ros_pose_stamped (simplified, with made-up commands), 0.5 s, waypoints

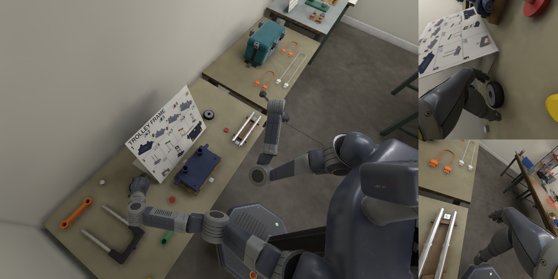R 344 -427 166, 4 2 -100, -38 -92 -3, 96, tips 15 -12 123, 21 106 124, 4 106 125, -13 107 122, -28 104 102. L 717 236 26, 62 11 -78, -18 98 0, 87, tips 15 4 125, 23 -98 126, 6 -98 126, -10 -40 66, -22 -39 60. Base. Camera 348 323 1016, 21 -46 -87, -82 -56 10
right_pose: {position: {x: 0.3441, y: -0.4267, z: 0.1659}, orientation: {x: -0.981, y: 0.195, z: -0.018, w: 0.014}}
right_gripper: {position: 0.0960}
right_thumb: {thumb_x: 0.0149, thumb_y: -0.0120, thumb_z: 0.1231}
right_index: {index_x: 0.0211, index_y: 0.1056, index_z: 0.1242}
right_middle: {middle_x: 0.0039, middle_y: 0.1063, middle_z: 0.1253}
right_ring: {ring_x: -0.0126, ring_y: 0.1067, ring_z: 0.1216}
right_little: {little_x: -0.0282, little_y: 0.1044, little_z: 0.1022}
left_pose: {position: {x: 0.7170, y: 0.2358, z: 0.0265}, orientation: {x: -0.083, y: 0.939, z: 0.029, w: 0.331}}
left_gripper: {position: 0.0875}
left_thumb: {thumb_x: 0.0150, thumb_y: 0.0045, thumb_z: 0.1246}
left_index: {index_x: 0.0233, index_y: -0.0977, index_z: 0.1257}
left_middle: {middle_x: 0.0060, middle_y: -0.0983, middle_z: 0.1256}
left_ring: {ring_x: -0.0100, ring_y: -0.0402, ring_z: 0.0659}
left_little: {little_x: -0.0216, little_y: -0.0388, little_z: 0.0599}
base: {forward: 0.0000, left: 0.0000, turn_left: 0.000}

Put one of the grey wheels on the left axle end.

right_pose: {position: {x: 0.3441, y: -0.4269, z: 0.1658}, orientation: {x: -0.981, y: 0.195, z: -0.018, w: 0.014}}
left_pose: {position: {x: 0.7159, y: 0.2360, z: 0.0169}, orientation: {x: -0.084, y: 0.939, z: 0.029, w: 0.332}}
left_gripper: {position: 0.0799}
left_thumb: {thumb_x: 0.0150, thumb_y: -0.0025, thumb_z: 0.1246}
left_index: {index_x: 0.0237, index_y: -0.0909, index_z: 0.1257}
left_middle: {middle_x: 0.0060, middle_y: -0.0913, middle_z: 0.1256}
left_ring: {ring_x: -0.0101, ring_y: -0.0402, ring_z: 0.0665}
left_little: {little_x: -0.0214, little_y: -0.0388, little_z: 0.0600}
